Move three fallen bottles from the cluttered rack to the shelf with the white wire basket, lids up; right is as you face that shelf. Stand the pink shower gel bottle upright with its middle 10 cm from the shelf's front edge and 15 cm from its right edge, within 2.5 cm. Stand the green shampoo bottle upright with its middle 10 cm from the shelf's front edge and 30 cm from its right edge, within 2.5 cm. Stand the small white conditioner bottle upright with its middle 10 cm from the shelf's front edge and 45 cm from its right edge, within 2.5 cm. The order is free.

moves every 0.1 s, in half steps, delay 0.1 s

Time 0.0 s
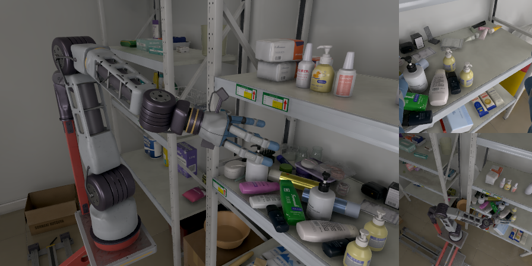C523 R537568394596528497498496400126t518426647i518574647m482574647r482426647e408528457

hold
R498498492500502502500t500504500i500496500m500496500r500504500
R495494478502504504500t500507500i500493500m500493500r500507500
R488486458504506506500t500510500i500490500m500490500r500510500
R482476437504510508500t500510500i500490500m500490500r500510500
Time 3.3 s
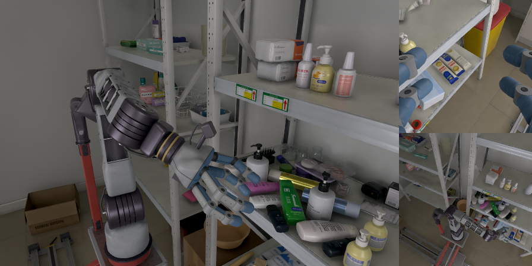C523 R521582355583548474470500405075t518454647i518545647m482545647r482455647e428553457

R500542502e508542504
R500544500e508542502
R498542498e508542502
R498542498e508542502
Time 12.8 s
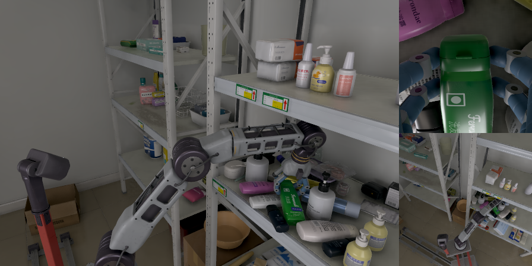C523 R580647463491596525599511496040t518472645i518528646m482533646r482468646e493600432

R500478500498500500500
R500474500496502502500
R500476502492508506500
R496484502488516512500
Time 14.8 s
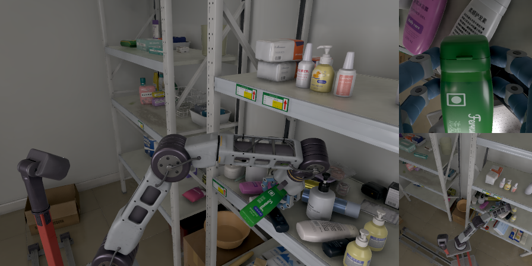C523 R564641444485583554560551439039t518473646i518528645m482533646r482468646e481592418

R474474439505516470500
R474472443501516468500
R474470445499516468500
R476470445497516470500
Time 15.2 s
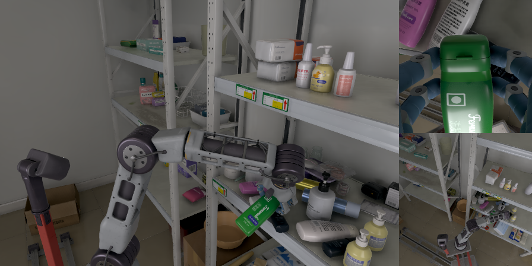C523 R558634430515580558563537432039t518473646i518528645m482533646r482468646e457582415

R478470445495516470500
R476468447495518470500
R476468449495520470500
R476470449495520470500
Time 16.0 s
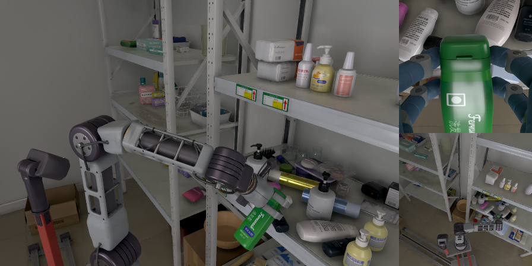C523 R550621407563565542550506414039t518473646i518528645m482533646r482468646e425579424

R481478463497518480500
R487484474497514486500
R491488484498510492500
R496494490
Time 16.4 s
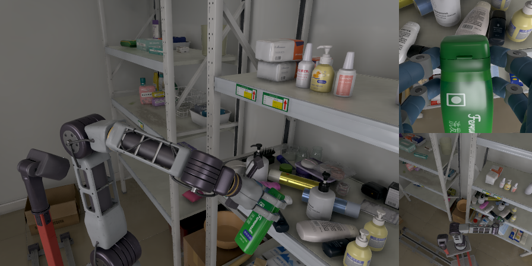C523 R547617401575558533541500409039t518473646i518528645m482533646r482468646e419579428

hold
hold
hold
hold
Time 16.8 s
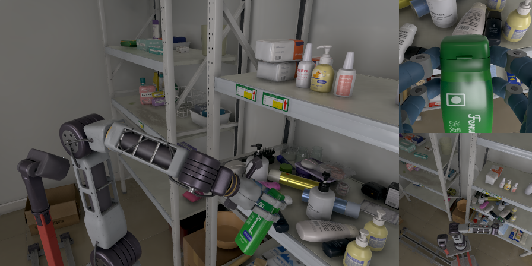C523 R547617401575558533541500409039t518473646i518528645m482533646r482468646e419580428

hold
B501501500
B503503500
B506506500
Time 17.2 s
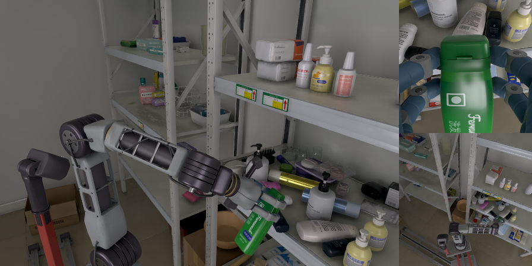C523 R547617401575558533541500409039t518473646i518528645m482533646r482468646e418579429

B509510500
B512514500
B515517500
B518521500
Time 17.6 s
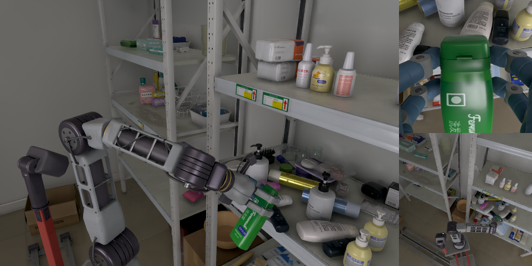C523 R543617407575558533541500409039t518473646i518528645m482533646r482468646e414579435

B521524500
B524527501
B526530501
B529533501
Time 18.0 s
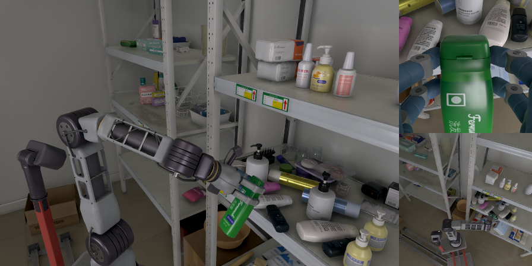C523 R535617421575558533541500409039t518473646i518528645m482533646r482468646e406579448

B532536500
B534539500
B536542500
B538544501
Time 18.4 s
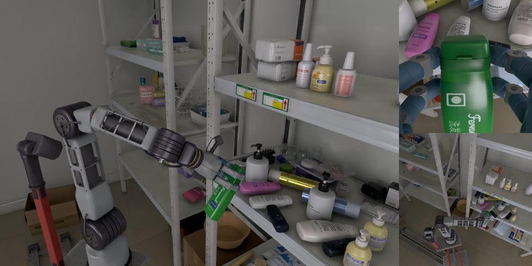C523 R523617439575558533541500409039t518473646i518528645m482533646r482468646e394579466

B541546501
B542548501
B543550501
B545551501
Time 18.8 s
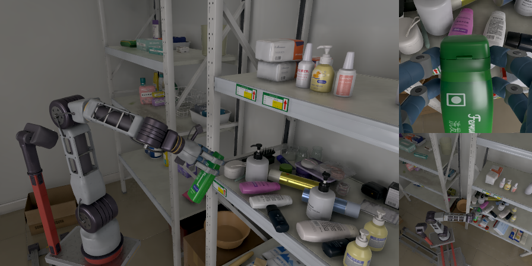C523 R510617459575558533541500409039t518473646i518528645m482533646r482468646e383580483

B547552500
B548554500
B548556501
B549556501
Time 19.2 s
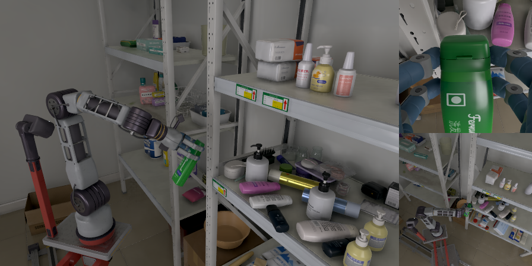C523 R493617485575558534541500409039t518473646i518528645m482533646r482468646e367579509

B550556501
B550556501
B551557501
B550557500
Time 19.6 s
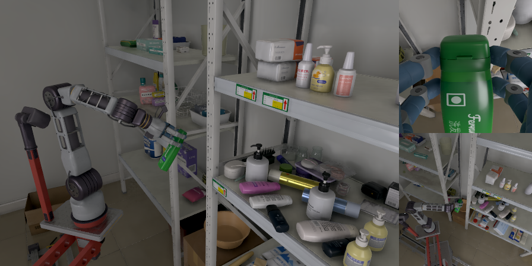C523 R475617513574558534542500409039t518473646i518528645m482533646r482468646e349579536

B550556500
B550555501
B549555501
B548554501
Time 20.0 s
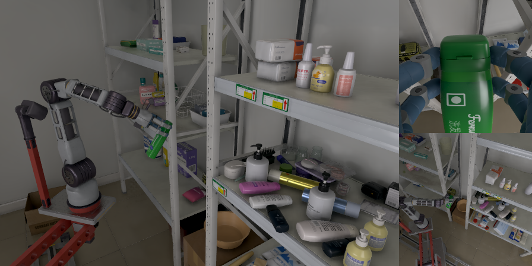C523 R458617541574558534542500409039t518473646i518528645m482533646r482468646e331580564

B546552501
B545551501
B544549500
B543547500
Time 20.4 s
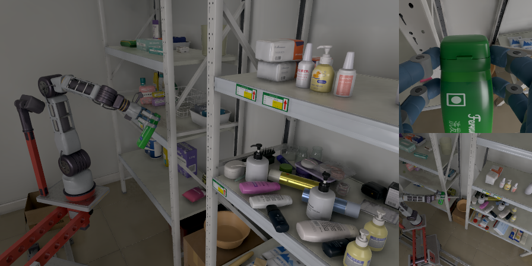C523 R439617570574558534542500409039t518473646i518528645m482533646r482468646e310580595

B541545501
B538543501
B536541501
B535538500
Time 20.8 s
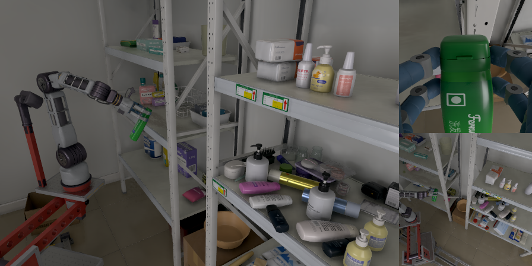C523 R427617589574558534542500409039t518473646i518528645m482533646r482468646e300580612

B532536500
B529533500
B527529501
B524526501
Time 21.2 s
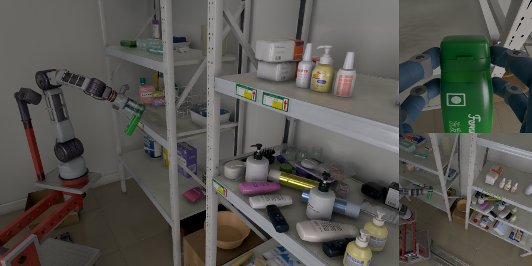C523 R416617606574558534542500409039t518473646i518528645m482533646r482468646e288579629

B521523500
B518520500
B514517500
B512513500
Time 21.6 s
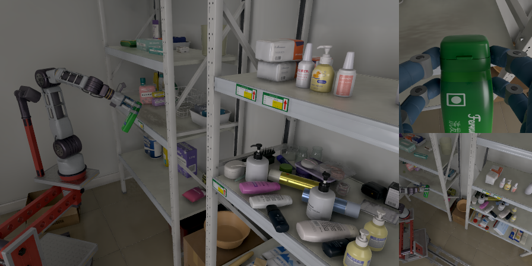C523 R409617617574558534542500409039t518473646i518528645m482533646r482468646e281580641

B509509500
B505506500
B502503500
hold
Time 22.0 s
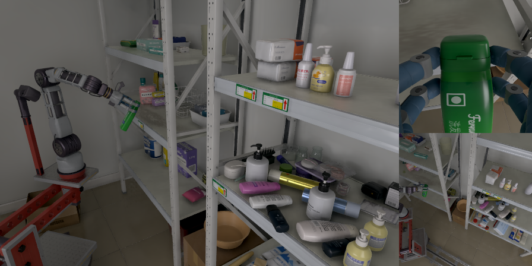C523 R406617621574558534542500409039t518473646i518528645m482533646r482468646e277580646

hold
R508500512502498496500
R515500529504496490500
R526502549509494484500
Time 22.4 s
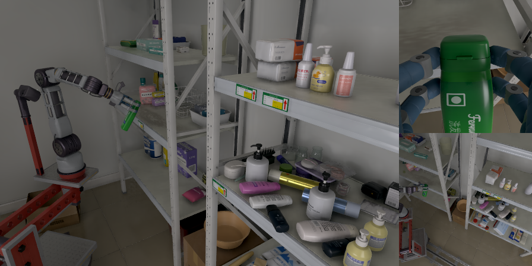C523 R408617623575556536543500410039t518473646i518528645m482533646r482468646e277579646

R536502567511490478500
R541502582513490472500
R543502588515490471500
R545502590517492473500
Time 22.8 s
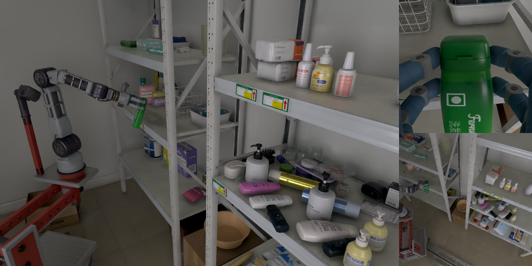C523 R417617641581535546550499413039t518473646i518528645m482533646r482468646e278579644

R547504590517492473500
R545504592517494473500
R543506590517496475500
R537508583517496477500
